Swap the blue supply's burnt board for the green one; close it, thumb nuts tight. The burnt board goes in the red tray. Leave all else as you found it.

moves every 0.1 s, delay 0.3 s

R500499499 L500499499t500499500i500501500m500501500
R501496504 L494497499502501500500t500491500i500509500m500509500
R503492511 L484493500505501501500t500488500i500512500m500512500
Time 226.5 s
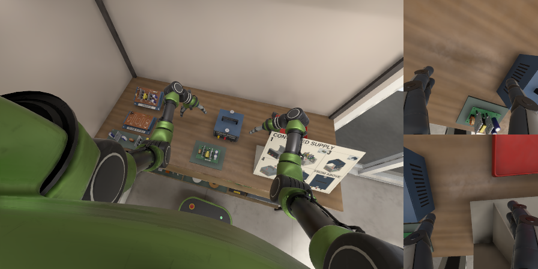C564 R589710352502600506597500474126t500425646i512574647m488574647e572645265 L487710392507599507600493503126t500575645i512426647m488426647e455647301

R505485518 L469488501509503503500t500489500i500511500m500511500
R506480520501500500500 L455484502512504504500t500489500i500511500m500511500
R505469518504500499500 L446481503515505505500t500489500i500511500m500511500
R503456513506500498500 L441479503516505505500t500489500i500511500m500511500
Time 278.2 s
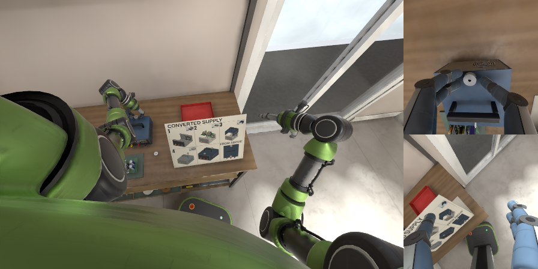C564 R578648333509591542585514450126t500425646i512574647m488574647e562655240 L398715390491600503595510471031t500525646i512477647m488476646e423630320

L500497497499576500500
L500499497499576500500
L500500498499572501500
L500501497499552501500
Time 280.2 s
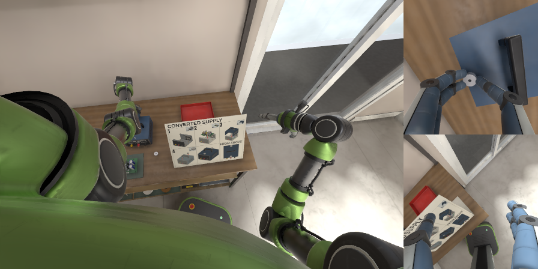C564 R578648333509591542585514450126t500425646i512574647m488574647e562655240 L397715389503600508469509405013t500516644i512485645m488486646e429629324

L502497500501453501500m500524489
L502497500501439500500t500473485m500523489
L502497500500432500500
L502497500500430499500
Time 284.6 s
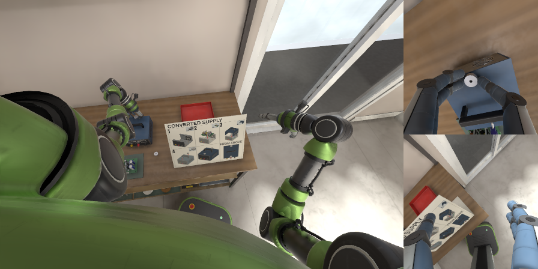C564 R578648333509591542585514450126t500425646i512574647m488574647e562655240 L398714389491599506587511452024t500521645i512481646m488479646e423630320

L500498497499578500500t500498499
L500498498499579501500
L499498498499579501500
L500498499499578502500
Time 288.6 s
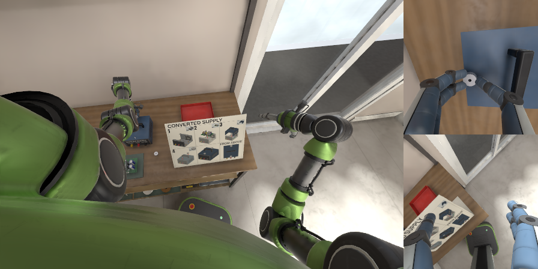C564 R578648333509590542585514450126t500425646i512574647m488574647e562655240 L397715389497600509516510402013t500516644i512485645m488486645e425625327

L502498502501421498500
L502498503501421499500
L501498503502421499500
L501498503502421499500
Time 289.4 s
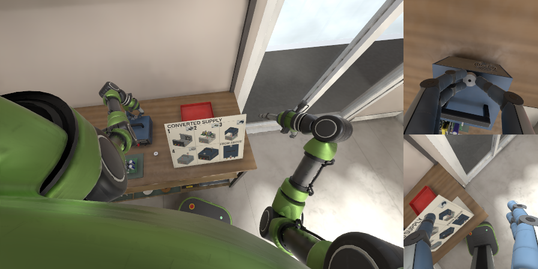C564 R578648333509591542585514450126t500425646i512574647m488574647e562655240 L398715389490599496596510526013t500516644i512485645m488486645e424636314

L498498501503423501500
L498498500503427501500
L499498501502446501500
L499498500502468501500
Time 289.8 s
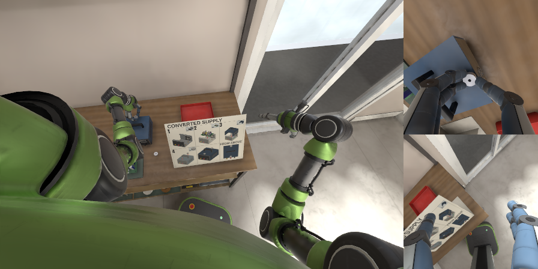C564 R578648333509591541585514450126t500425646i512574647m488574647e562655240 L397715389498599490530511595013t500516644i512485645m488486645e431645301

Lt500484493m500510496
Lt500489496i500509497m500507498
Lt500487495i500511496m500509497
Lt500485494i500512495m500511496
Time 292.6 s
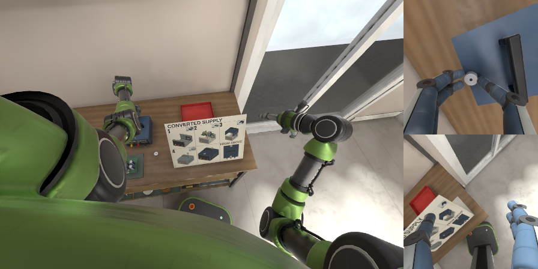C564 R578648333509591542585514450126t500425646i512574647m488574647e562655240 L397714389505599509457510410022t500520644i512481646m488481645e429630323

L500498500501579501500t500498500
L501498500501579501500
L501499500501578501500
L501500500502576501500
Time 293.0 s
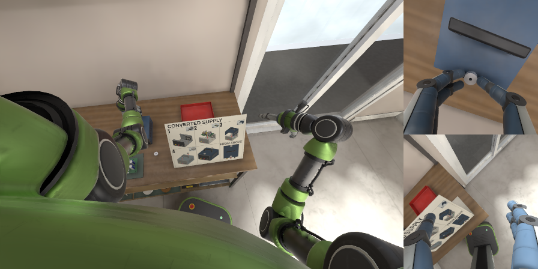C564 R578648333509591541585514450126t500425646i512574647m488574647e562655240 L397714389510600502403510476021t500519644i512481646m488481645e434639313

L501501501502570501500
L500501501503549501500
hold
L500499500502510500500
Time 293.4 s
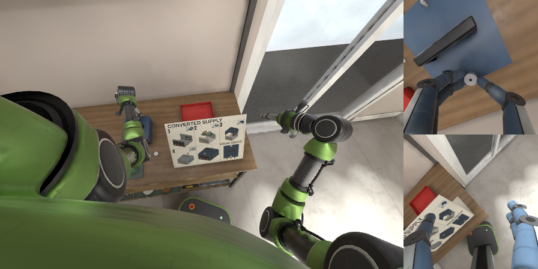C564 R578648333509591542585514450126t500425646i512574647m488574647e562655240 L397714390507599492426510567021t500519644i512481646m488481645e436646301

Lt500501499
Lt500501500
hold
hold
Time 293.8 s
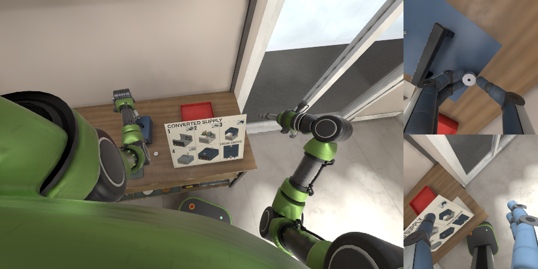C564 R578648333509591542585514450126t500425646i512574647m488574647e562655240 L397715390505600493443509582020t500518644i512480646m488481645e436647299

hold
hold
L501499498
hold
Lt500501501m500499501
Lt500502501i500499501m500498501
Lt500503501i500498501
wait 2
Lt500496500i500505500m500504500
L500499499500499500500i500505500
L500499499500498500500i500505500
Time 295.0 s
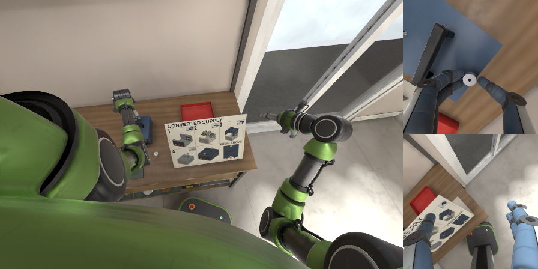C564 R578648333509591542585514450126t500425646i512574647m488574647e562655240 L397715390505600493443509582025t500522645i512479646m488480646e436647299

L500499499500497500500t500496500i500504500m500504500
L500498499500496500500t500496498i500504498m500503499
L500498499500491500500t500492497i500507497m500505498
L500499498500473500500t500490496i500509497m500507498
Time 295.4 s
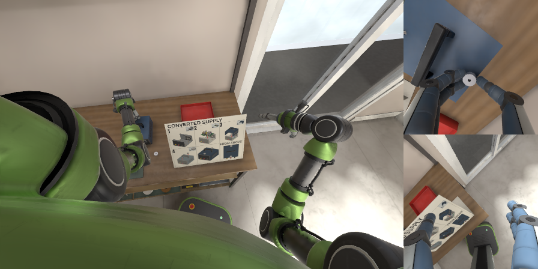C564 R578648333509591542585514450126t500425646i512574647m488574647e562655240 L397715390505600493442509581018t500518645i512482647m488483646e436647299

L500499498500453500500t500488495i500510496m500509497
L500498497500437500500
L500498497500428501500t500486494i500511496m500510496
L501498497500423501500t500484493i500512496m500511496
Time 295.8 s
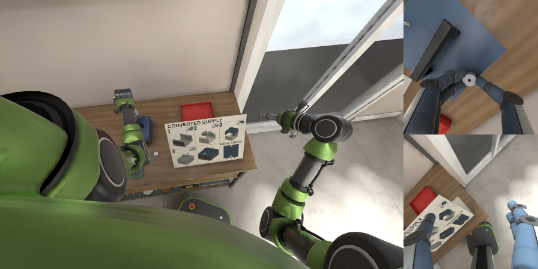C564 R578648333509591542585514450126t500425646i512574647m488574647e562655240 L397715390507600494429509570015t500516644i512484646m488485646e436647300

L501498497499421501500t500482492i500513495m500512495
L501498497499421501500
L502498497499421501500
L502498498499421501500
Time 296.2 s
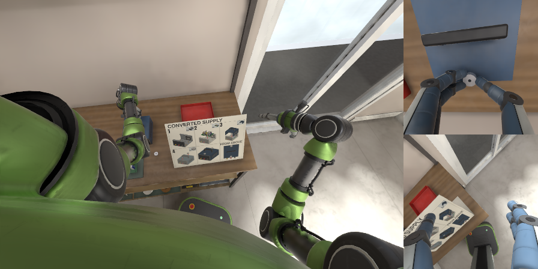C564 R578647333509591542585514450126t500425646i512574647m488574647e562655240 L397715389510599501401510498014t500516644i512485646m488485646e436643307

L503498498499421500500
L503498498499422499500
L503498499499422499500
L503498499499422499500
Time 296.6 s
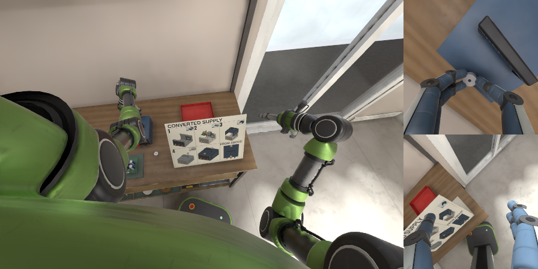C564 R578648333509590542585514450126t500425646i512574647m488574647e562655240 L397715389505600508440510421013t500516644i512485646m488486645e432635318

L503497500499421499500
L503498500500421498500
L503498501501421498500
L502498501501421498500
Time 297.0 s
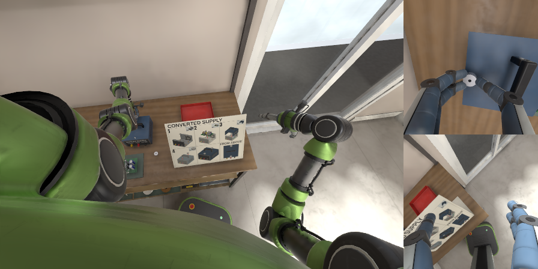C564 R578648333509591542585514450126t500425646i512574647m488574647e562655240 L397715389495600509533510406013t500516644i512485646m488486645e424625326

L502498502501421498500
L501498502501421499500
L501498502501421499500
L500498502502421499500
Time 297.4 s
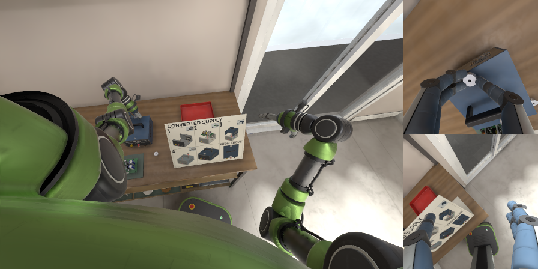C564 R578648333509591542585514450126t500425646i512574647m488574647e562655240 L398715389490600502594510467013t500516644i512485646m488486645e422631320

L500498502502420499500
L499498501502420500500
L499498501502421500500
L499498500502423501500
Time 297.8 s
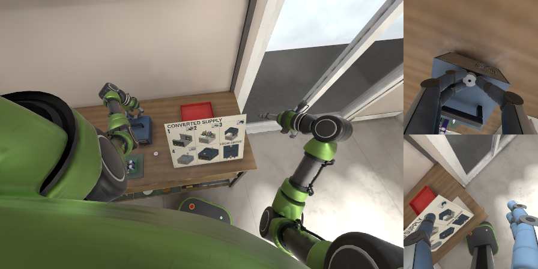C564 R578648333509591541585514450126t500425646i512574647m488574647e562655240 L398715389491599494590510542013t500516644i512485646m488486645e425638311

L499498500503426501500
L499498500503441501500
L500498500503464501500
hold
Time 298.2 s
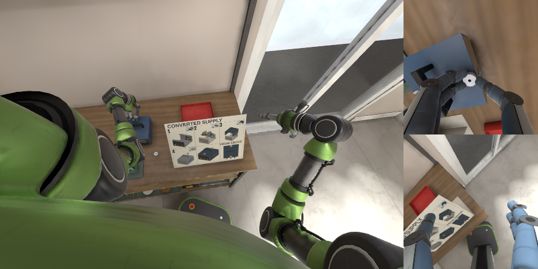C564 R578648333509591541585514450126t500425646i512574647m488574647e562655239 L397715389499599489514511598013t500516644i512485646m488486645e432646300

Lt500486494i500511496m500510496
Lt500489496i500508497m500507497
hold
L500498499500501500500t500492497i500506498m500506498
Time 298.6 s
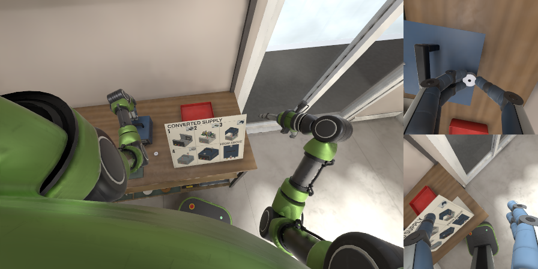C564 R578647333509591542585514450126t500425646i512574647m488574647e562655240 L397715390502600491483509598013t500516644i512485646m488486645e434647299

L500498499500505500500t500498499i500502499m500502499
L501498499500514500500t500501500i500499500m500499500
L501497498500534500500t500502500i500499500m500498500
L502496498500553500500t500503500i500498500m500498500
L502496498500567500500m500498500
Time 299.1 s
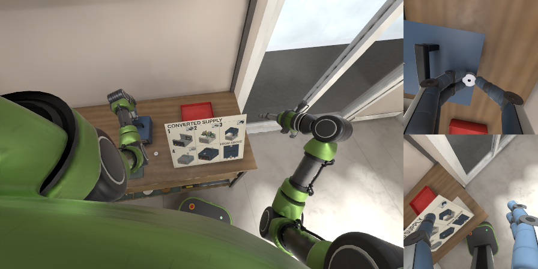C564 R578648333509591542585514450126t500425646i512574647m488574647e562655240 L397715390502600491485509599016t500516644i512483646m488484646e434647299

L502497499501574500500
L502498499501577499500
L501498499501578499500
L502498499500579498500
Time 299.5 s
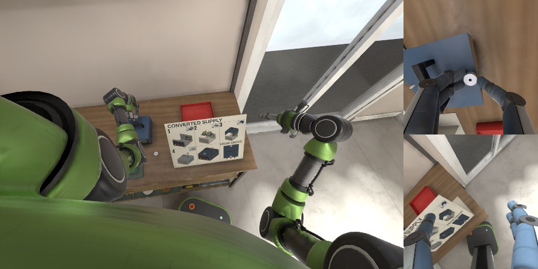C564 R578648333509591542585514450126t500425646i512574647m488574647e562655240 L398714389496599491542510590021t500520644i512481646m488482646e430644302

L502498498500579498500i500499500m500499500
L502498497500579499500
L501497497500578499500
L501497496499578499500i500499500
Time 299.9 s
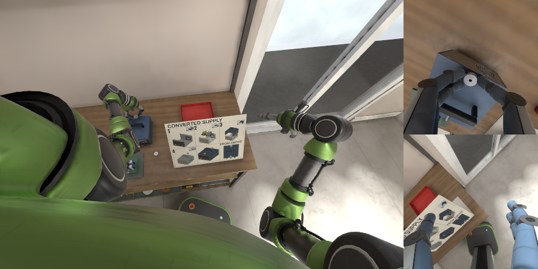C564 R578648333509591542585514450126t500425646i512574647m488574647e562655240 L398714389490599497593510536022t500520644i512481646m488481646e426639310

L500497496499578500500
L500498496499578500500
L500498497499578500500
L500498498499578500500
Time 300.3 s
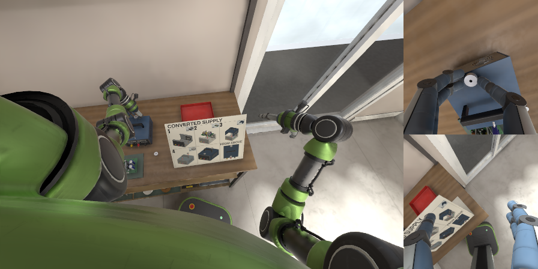C564 R578648333509591542585514450126t500425646i512574647m488574647e562655240 L398714389493600506580510441023t500520644i512480646m488481646e423628323

L500498498499579501500
L500498498499579501500t500499500
L499498499499579502500
L499498499500578502500
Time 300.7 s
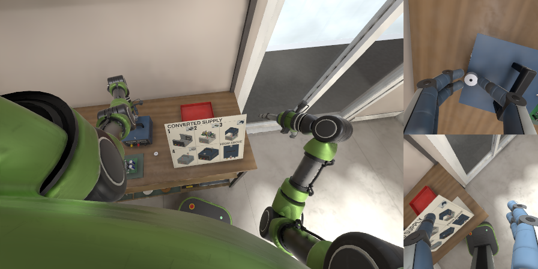C564 R578648333509591542585514450126t500425646i512574647m488574647e562655239 L397714389501599510505510401023t500520644i512480646m488480646e427627324

L499499499500578501500t500499500
L500499499500578501500
L500499500500579501500
L500499500501579501500
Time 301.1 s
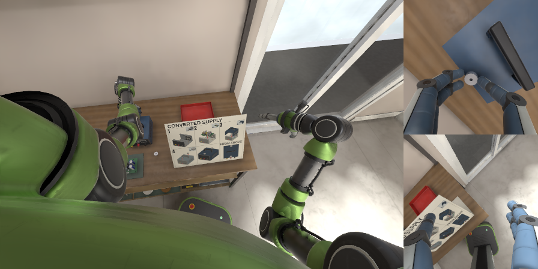C564 R578648333509591541585514450126t500425646i512574647m488574647e562655240 L397714389507600507434510426023t500520644i512480646m488480646e431634319

L500499500501578501500
L501500500502576501500
L501501500502572501500
L500501500503554501500
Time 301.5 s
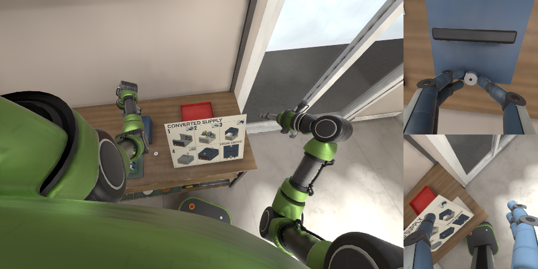C564 R578648333509591541585514450126t500425646i512574647m488574647e562655240 L397714389510599498401511505023t500520644i512480646m488480646e435642308

hold
L500499500502513500500
L500499499t500501500m500499500
Lt500502501i500499500
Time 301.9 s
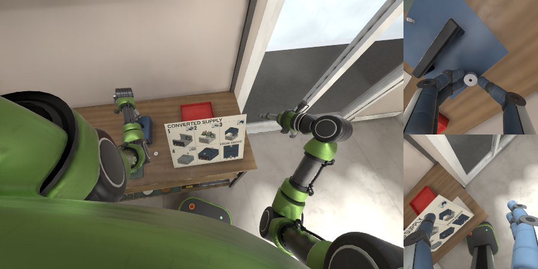C564 R578648333509591542585514450126t500425646i512574647m488574647e562655240 L397715390505600492439509578023t500520644i512480646m488480646e436647300

Lm500498501
Lt500502501
L501499499500499500500t500496500i500504500m500503500
Lm500505500
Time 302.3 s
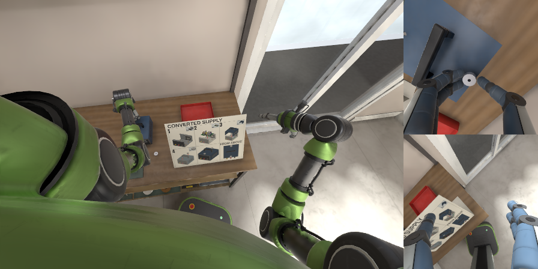C564 R578648333509591542585514450126t500425646i512574647m488574647e562655240 L397715390505600493444509582024t500521645i512479646m488480646e436647299

L500499499500498500500t500495500i500505500
L500499499500498500500t500496500i500505500m500504500
L500499499500497500500t500495498i500504499m500503499
L500499499500495500500t500490496i500508497m500507497
L500499498500486500500t500486494i500511496m500510496
